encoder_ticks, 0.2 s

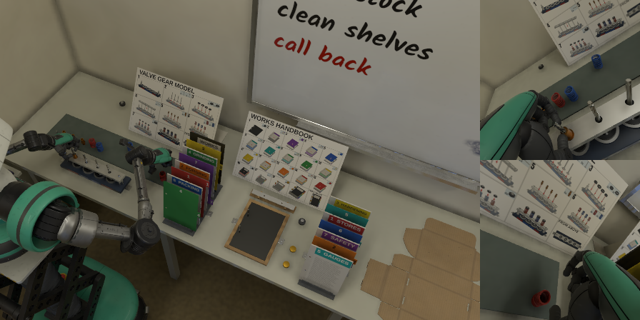R joints 36 41 -47 100 19 -73 59, 539 -202 99, 1 1 -100, 97 -23 1, 31, tips 16 15 108, 16 79 108, 7 43 74, -10 40 66, -21 39 59. L joints 3 40 -27 122 12 -65 48, 432 164 81, 5 -13 -99, -100 -4 -4, 8, tips 18 -29 107, 18 -60 108, 6 -45 63, -10 -42 56, -22 -41 51. Torso joints 297. Base. Camera -273 -937 1576, 54 25 -80, 46 -89 3
2457,2511,1513,3190,2262,1219,2720,31,16,15,108,16,79,108,7,43,74,-10,40,66,-21,39,59,2085,2499,1741,3431,2186,1314,2594,8,18,-29,107,18,-60,108,6,-45,63,-10,-42,56,-22,-41,51,297,0,0,2048

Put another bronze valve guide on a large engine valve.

2457,2510,1513,3189,2261,1219,2720,31,15,15,108,15,79,108,7,43,74,-10,41,66,-21,39,59,2103,2526,1773,3431,2245,1307,2571,20,17,-23,106,17,-71,108,6,-44,70,-10,-40,61,-21,-40,55,297,0,0,2048
